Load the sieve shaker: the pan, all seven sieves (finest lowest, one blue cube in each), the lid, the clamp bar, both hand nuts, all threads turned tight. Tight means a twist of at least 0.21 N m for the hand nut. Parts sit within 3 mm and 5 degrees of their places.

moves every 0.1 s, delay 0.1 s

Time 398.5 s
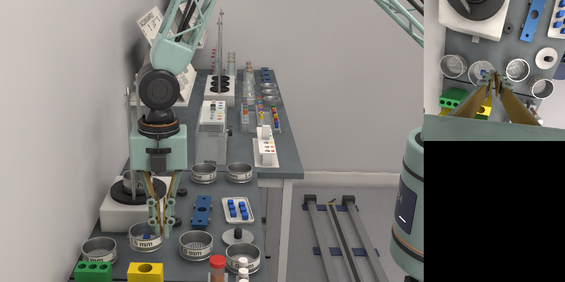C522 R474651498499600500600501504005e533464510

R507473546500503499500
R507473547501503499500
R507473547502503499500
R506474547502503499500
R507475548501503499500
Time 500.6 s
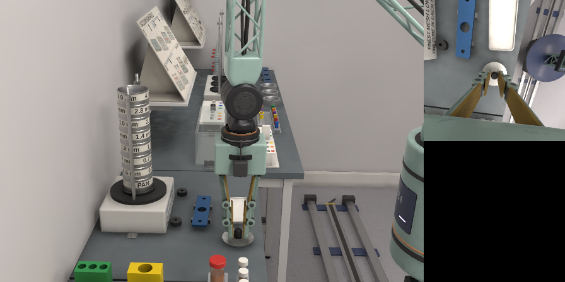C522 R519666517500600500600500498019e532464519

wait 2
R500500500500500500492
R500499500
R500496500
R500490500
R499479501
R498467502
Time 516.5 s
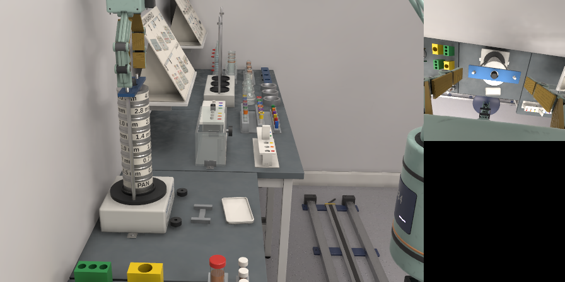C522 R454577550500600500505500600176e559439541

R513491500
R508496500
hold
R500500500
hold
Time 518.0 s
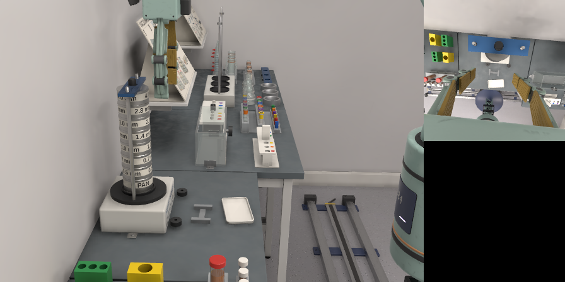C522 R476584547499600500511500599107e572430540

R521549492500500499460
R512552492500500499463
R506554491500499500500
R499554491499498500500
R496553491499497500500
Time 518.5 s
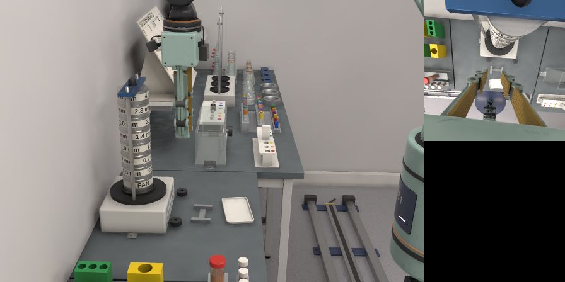C522 R485610543500600501511499599041e562436538

R492554492500496500500
R492554491500496501500
R492553491500496501500
R492553491500496501500
R492550491500497501500
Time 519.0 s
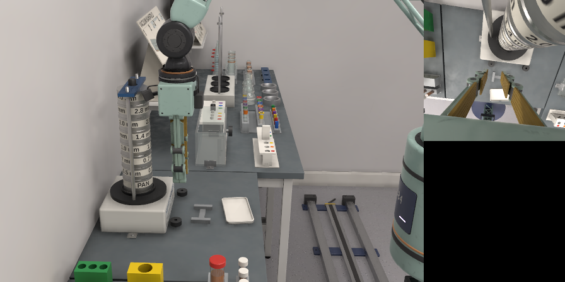C522 R482639538501600500505500600041e542453536

R493544493500497501500
R495532495
R497520496499499502500
R499508498
hold
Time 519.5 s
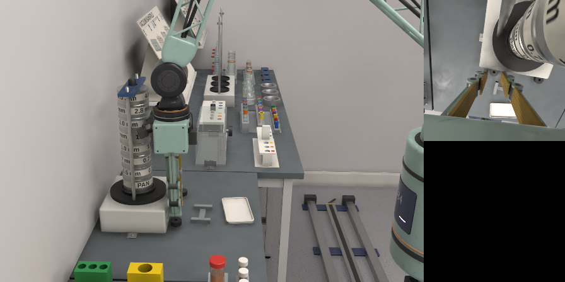C522 R479659535501600500500500600041e528467534

hold
hold
R500505500
R500510500
R500515500
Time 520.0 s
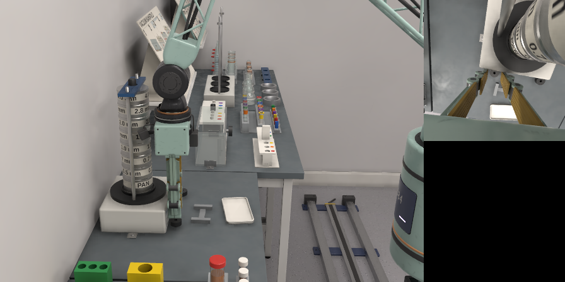C522 R478660535500600500500500600041e528468535

R500516500
R500515500
R500512500
R501506500
hold
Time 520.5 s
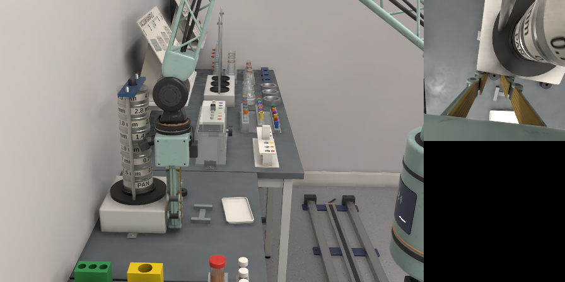C522 R478667535500600500500500600041e523473535

R500500500
hold
R500500500500500500480
hold
hold
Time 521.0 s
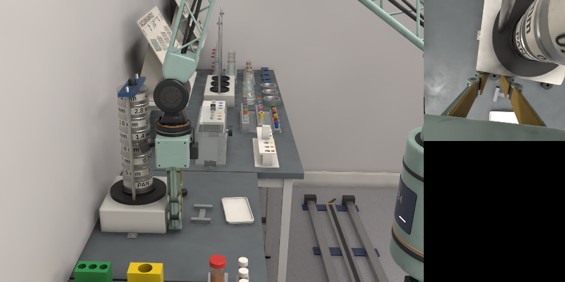C522 R479668535500600500500500600035e523474535

hold
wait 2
R500498500
R500492500
R500485500500499500500
R500474500500496500500
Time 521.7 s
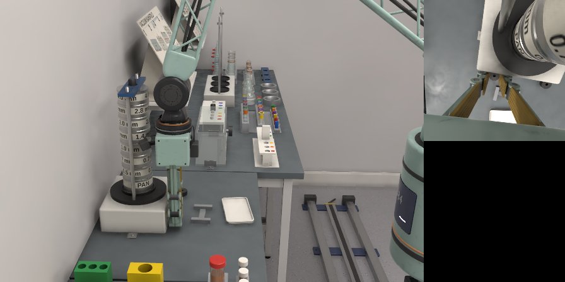C522 R479666535500600500500500600030e524473535

R500464500500493499500
R500454500500488499500
R499449500500484499500
R500446500500482499500
R500444499500481499500
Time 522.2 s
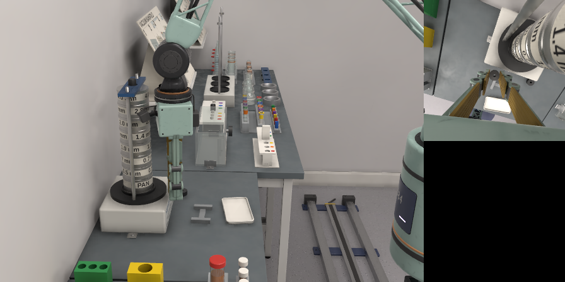C522 R479644535499600500480500598030e536459535

R500443499500480499500
R500443500500480499500
R500443500500480499500
R500443500500480499500
R500443500500480499500
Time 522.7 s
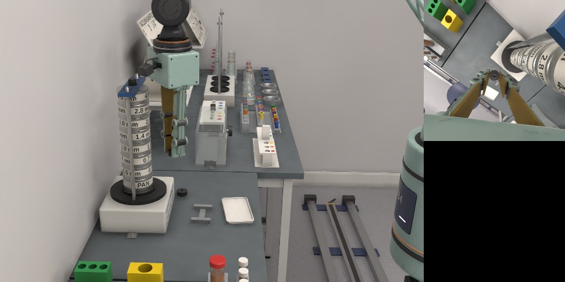C522 R479614535499600500447500585030e555442534

R500444500500480499500
R497446499500480499500
R494449498500480499500
R488455497500480499500
R484460497500480499500
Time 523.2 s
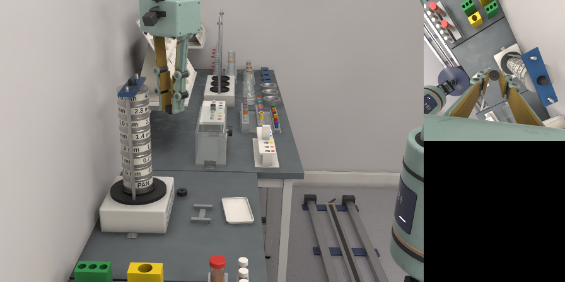C522 R477586534499600500420499560030e571431534

R478466496500480499500
R473471495500480499500
R467478493500480500500
R463483492500481500500
R463488493500483501500
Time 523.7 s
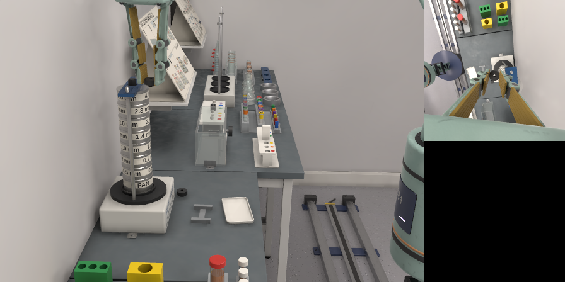C522 R464570532501600500404501528030e570431533

R467494494500486501500
R476498495500490502500
R484500496500494502500
R493499498
hold
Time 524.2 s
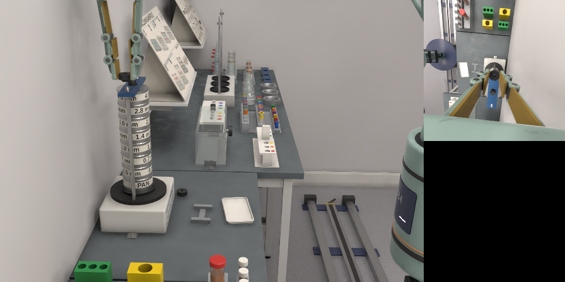C522 R452567529501600500400501509030e560437531

R500501500
hold
hold
hold
R500502506
R501504512
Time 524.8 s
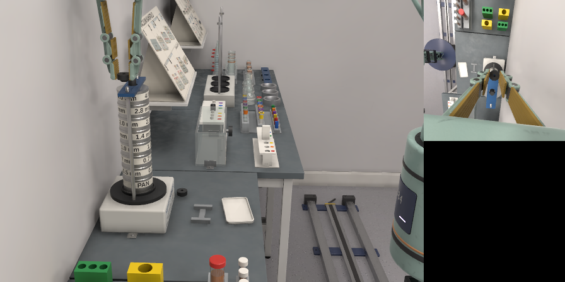C522 R452567529500600500400500509030e561437531

R501508514
R501510510
R500512505
R500510502
R500509500
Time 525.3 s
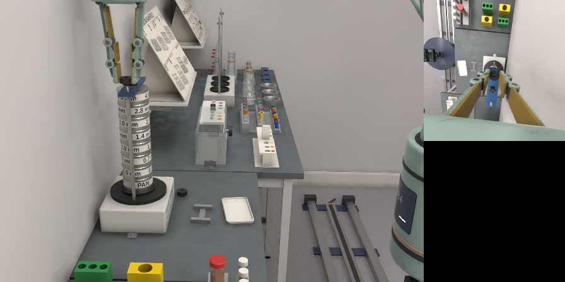C522 R452571534500600500400500509030e559438534

R500507500
R500505500
hold
hold
R500501500500517500500
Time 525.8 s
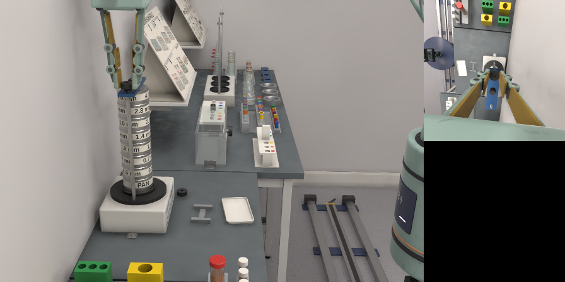C522 R452574534500600500400500509029e559439534

R500501500500534500500
R500502500500542500500
R500502500500542500500
R500502500500543500500
R500502500500543500500
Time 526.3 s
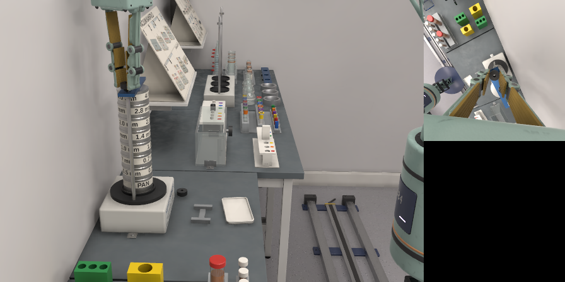C522 R452574534500600500424500565029e558439534

R500501500500543500500
R500501500500543500500
R500501500500543500500
R500501500500543500500
R500501500500543500500
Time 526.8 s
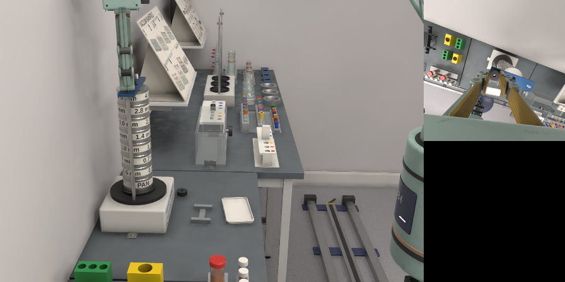C522 R452574534500600500491500600029e558439534

R500501500500543500500
R500502500500543500500
R500502500500543500500
R500502500500543500500
R500502500500543500500
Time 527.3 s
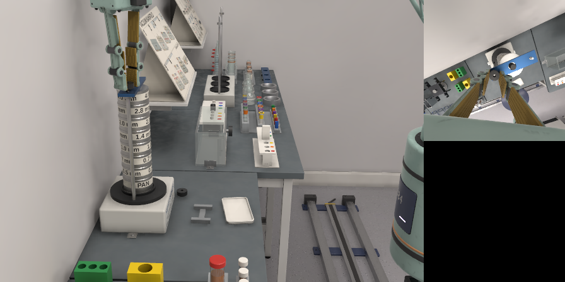C522 R452574534500600500563500578029e558439534

R500502500500543500500
R500502500500543500500
R500502501500543500500
R500501501500543500500
R500501500500543500500
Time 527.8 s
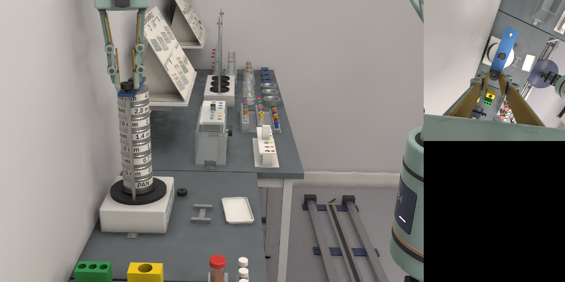C522 R452574534500600500599500512029e558439534

R500501500500543500500
R500501500500543500500
R500501501500543500500
R500501500500543500500
R500502500500543500500
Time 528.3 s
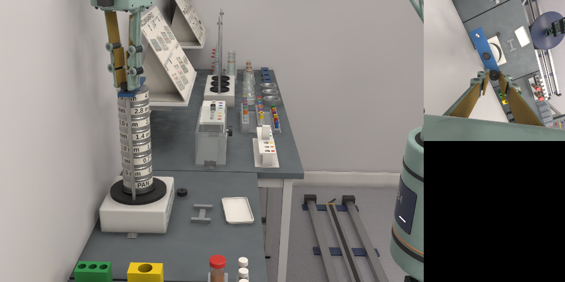C522 R452574534500600500579500439029e558439534

R500502500500542500500
R500502501500543500500
R500502501500535500500
R500501500500519500500
hold
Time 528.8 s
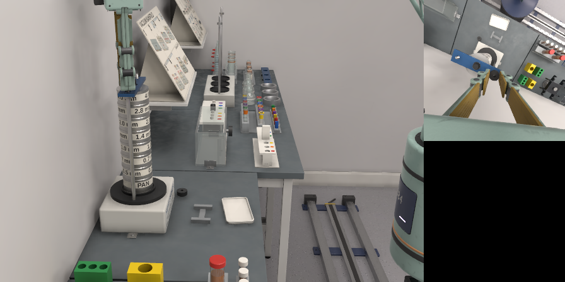C522 R452574534500600500523500403029e558439534

hold
R500501500500500500510
hold
hold
hold
R500500500500498500500
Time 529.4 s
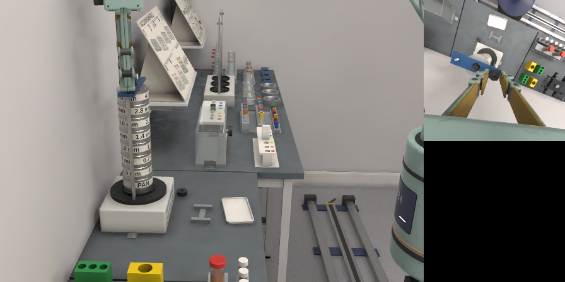C522 R452575534500600500521500402040e558439534

R500500500500485500500
R500500500500468500500
R500500500500459500500
R500500500500457500500
R500500500500457500500
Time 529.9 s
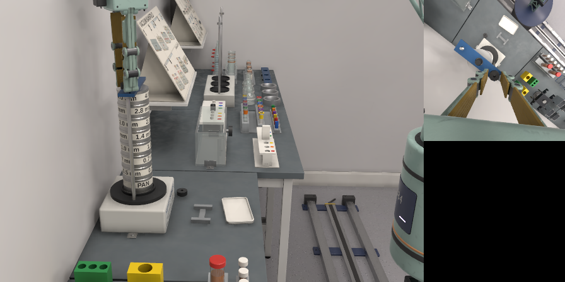C522 R452575534500600500555500417040e558439534

R500500500500457500500
R500500500500457500500
R500500500500457500500
R500500500500458500500
R500500500500458500500
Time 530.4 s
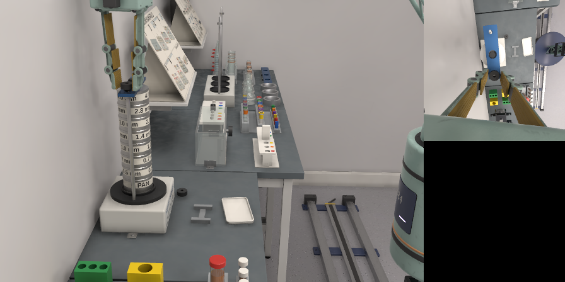C522 R452575534500600500598500481040e558439534

R500500500500458500500
R500500500500457500500
R500500500500457500500
R500500500500457500500
R500500500500457500500
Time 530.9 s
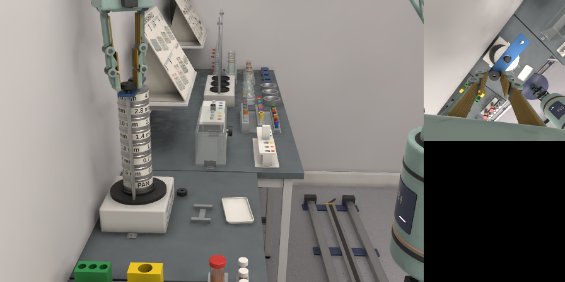C522 R452575534500600500584500555040e558439534

R500500500500457500500
R500500500500457500500
R500500500500458500500
R500500500500458500500
R500500501500457500500
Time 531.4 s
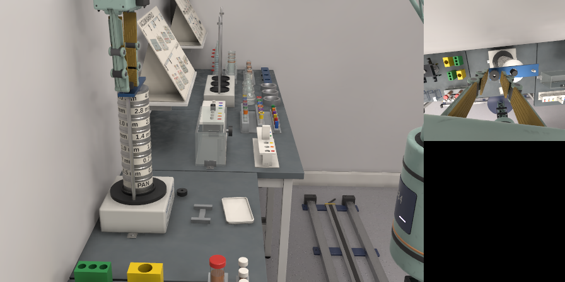C522 R452575534500600500520500598040e558439534

R500500500500457500500
R500500500500457500500
R500500500500457500500
R500500500500458500500
R500500500500458500500
